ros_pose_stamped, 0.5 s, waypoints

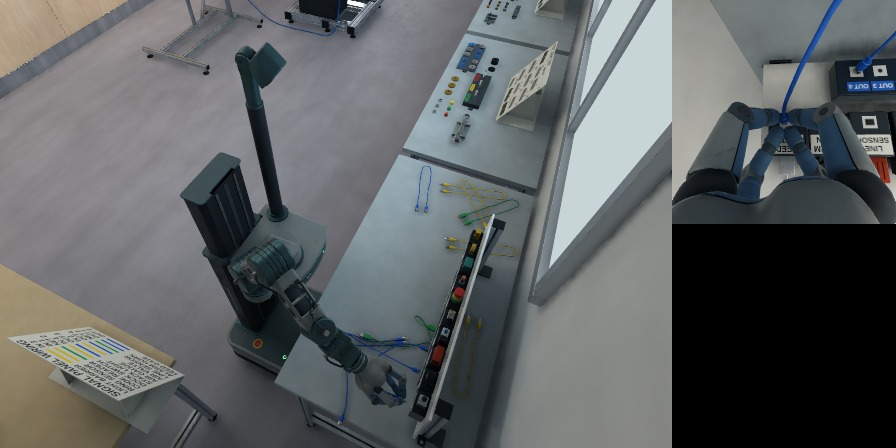R 618 -285 162, 80 -5 -60, 47 68 57, 12, tips 0 -20 157, 19 0 157, 0 12 154, -12 0 154. Base. Camera 589 -611 1385, -27 53 -81, 90 44 -1
pose: {position: {x: 0.6183, y: -0.2851, z: 0.1622}, orientation: {x: 0.368, y: 0.816, z: 0.160, w: 0.416}}
gripper: {position: 0.0123}
thumb: {thumb_x: 0.0000, thumb_y: -0.0196, thumb_z: 0.1572}
index: {index_x: 0.0194, index_y: 0.0000, index_z: 0.1573}
middle: {middle_x: 0.0000, middle_y: 0.0117, middle_z: 0.1538}
ring: {ring_x: -0.0119, ring_y: 0.0000, ring_z: 0.1539}
base: {forward: 0.0000, left: 0.0000, turn_left: 0.000}

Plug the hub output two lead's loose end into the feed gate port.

pose: {position: {x: 0.6180, y: -0.2845, z: 0.1622}, orientation: {x: 0.368, y: 0.816, z: 0.160, w: 0.417}}
gripper: {position: 0.0000}
thumb: {thumb_x: 0.0000, thumb_y: -0.0143, thumb_z: 0.1550}
index: {index_x: 0.0098, index_y: 0.0000, index_z: 0.1526}
middle: {middle_x: 0.0000, middle_y: 0.0111, middle_z: 0.1532}
ring: {ring_x: -0.0112, ring_y: 0.0000, ring_z: 0.1533}
